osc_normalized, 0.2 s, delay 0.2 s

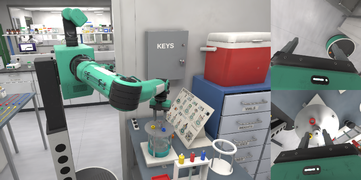R 420 -435 239, -1 -1 -100, 66 -75 0, 43. L 482 627 130, 0 0 -100, 0 -100 0, 110. Base. Camera -71 -1137 736, 41 84 -35, 90 -44 -2

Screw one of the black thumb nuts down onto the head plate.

[0.008, 0.114, 0.031, 0.012, -0.012, 0.231, 0.21, 0.000, 0.000, 0.000, 0.000, 0.000, 0.000, -1.00, 0.000, 0.000, 0.000]
